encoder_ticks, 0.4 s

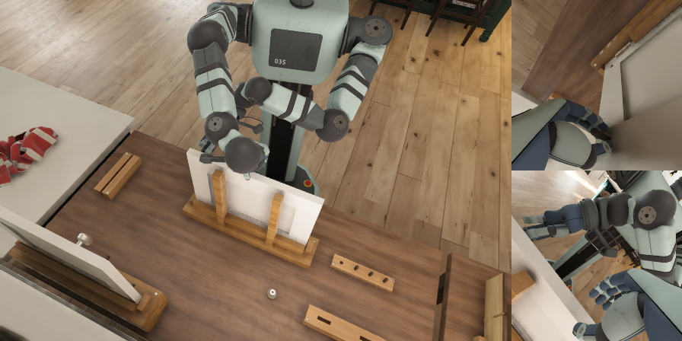R joints 117 -2 27 52 -25 -102 -122, 504 -62 338, 0 -1 -100, -98 18 0, 37, tips 12 15 104, 18 64 106, 4 64 105, -10 64 102. L joints 67 -11 113 95 78 58 166, 445 -204 281, 92 -34 -20, 34 42 84, 11, tips 13 -30 103, 20 -53 105, 6 -54 106, -8 -34 55. Torso joints 815. Base. Camera 982 3 1007, -58 -6 -81, -16 99 4
3380,2030,2356,2635,1763,883,660,37,12,15,104,18,64,106,4,64,105,-10,64,102,2808,1924,3330,3132,2932,2713,3934,11,13,-30,103,20,-53,105,6,-54,106,-8,-34,55,815,0,0,2048

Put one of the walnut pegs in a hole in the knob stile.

3382,2031,2355,2639,1762,885,661,37,12,14,104,18,64,105,4,64,105,-10,64,102,2799,1919,3324,3147,2949,2726,3958,19,12,-22,106,20,-52,105,6,-53,106,-8,-33,55,815,0,0,2048
